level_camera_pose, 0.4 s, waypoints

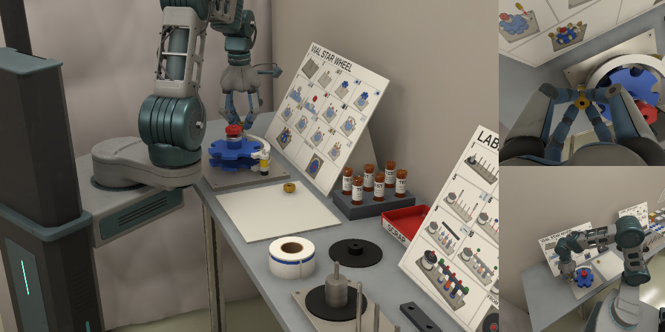R -40 591 1656, 0 100 0, -77 0 -63, 23, tips 0 -20 156, 21 0 157, 0 22 157, -21 0 157. Base. Camera 687, -1 40 92, 100 4 0
R490648664500600500423500437023t500500500i500500500m500500500r500500500 B500500500

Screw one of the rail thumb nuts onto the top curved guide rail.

R490650664500600500423500437008t500509496i485501492m500484492r516501492
